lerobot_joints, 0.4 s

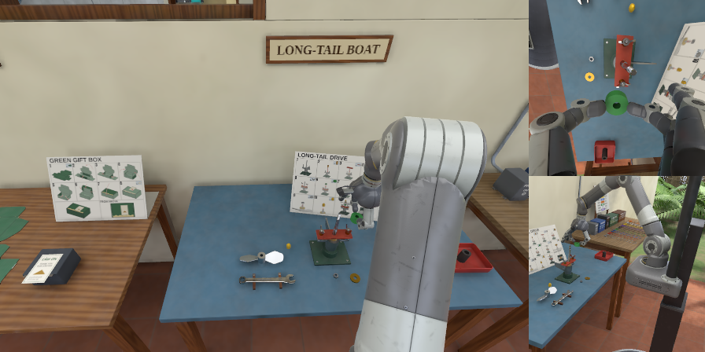R joints 16 33 -6 95 -9 57 -39, 624 -195 252, 8 0 -100, 100 0 8, 31, tips 0 -29 158, 30 95 177, 0 26 160, -30 95 176. Torso joints 805. Base. Camera 26 154 926, 78 -2 -63, -3 -100 0
{"j1.pos": 15.6, "j2.pos": 32.6, "j3.pos": -5.6, "j4.pos": 95.0, "j5.pos": -9.0, "j6.pos": 56.7, "j7.pos": -39.4, "grip.pos": 21, "thumb_x.pos": 0.0, "thumb_y.pos": -28.9, "thumb_z.pos": 158.1, "index_x.pos": 30.3, "index_y.pos": 94.5, "index_z.pos": 176.6, "middle_x.pos": 0.0, "middle_y.pos": 25.9, "middle_z.pos": 160.3, "ring_x.pos": -30.3, "ring_y.pos": 94.8, "ring_z.pos": 176.2, "t1.pos": 805.4, "forward.pos": 0.0, "left.pos": 0.0, "turn_left.pos": 0.0}

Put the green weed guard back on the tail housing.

{"j1.pos": 10.4, "j2.pos": 31.8, "j3.pos": -5.4, "j4.pos": 92.1, "j5.pos": -11.2, "j6.pos": 61.2, "j7.pos": -34.8, "grip.pos": 11, "thumb_x.pos": 0.0, "thumb_y.pos": -23.8, "thumb_z.pos": 155.8, "index_x.pos": 30.3, "index_y.pos": 94.4, "index_z.pos": 176.7, "middle_x.pos": 0.0, "middle_y.pos": 17.3, "middle_z.pos": 156.7, "ring_x.pos": -30.3, "ring_y.pos": 95.6, "ring_z.pos": 176.2, "t1.pos": 805.4, "forward.pos": 0.0, "left.pos": 0.0, "turn_left.pos": 0.0}
